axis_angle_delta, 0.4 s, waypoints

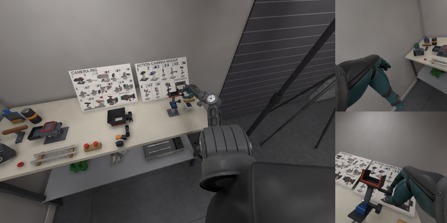R 109 -782 1016, 61 -36 -71, 32 -71 63, 11, tips 15 28 124, 15 62 126, 7 45 63, -11 43 56. L 632 81 1276, 13 -15 -98, -99 5 -14, 96, tips 15 12 123, 21 -106 124, 4 -106 125, -13 -107 122. Base. Head -86 46. Camera 166 -80 1571, 5 -69 -72, -100 -7 0

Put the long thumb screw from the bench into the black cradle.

right position: 0.3 0.1 0.0; gripper: 0.0; thumb: 0.2 2.0 -0.6; index: 0.3 -1.8 -0.7; ring: 0.0 0.0 0.0
left position: 0.0 0.0 0.0
base: 0.0 0.0 0.0
head: 0.2 0.0
